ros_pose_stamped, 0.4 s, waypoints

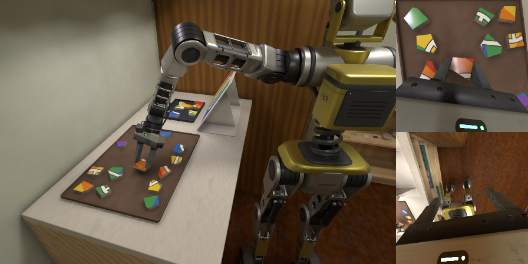R 321 -118 1258, 0 0 -100, 0 -100 0, 110. L -66 665 910, -46 27 -85, 51 86 0, 50. Base. Camera -667 423 1441, 84 5 -54, 5 -100 0
right_pose: {position: {x: 0.3206, y: -0.1179, z: 1.2577}, orientation: {x: -1.000, y: 0.001, z: 0.001, w: 0.000}}
right_gripper: {position: 0.1100}
left_pose: {position: {x: -0.0658, y: 0.6648, z: 0.9095}, orientation: {x: -0.253, y: -0.927, z: -0.071, w: 0.267}}
left_gripper: {position: 0.0503}
base: {forward: 0.0000, left: 0.0000, turn_left: 0.000}

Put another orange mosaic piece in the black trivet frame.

right_pose: {position: {x: 0.3206, y: -0.1178, z: 1.2577}, orientation: {x: -1.000, y: 0.001, z: 0.001, w: 0.000}}
left_pose: {position: {x: 0.0198, y: 0.6507, z: 0.9150}, orientation: {x: -0.442, y: -0.853, z: -0.126, w: 0.246}}
left_gripper: {position: 0.0421}
base: {forward: -0.0001, left: 0.0000, turn_left: 0.000}
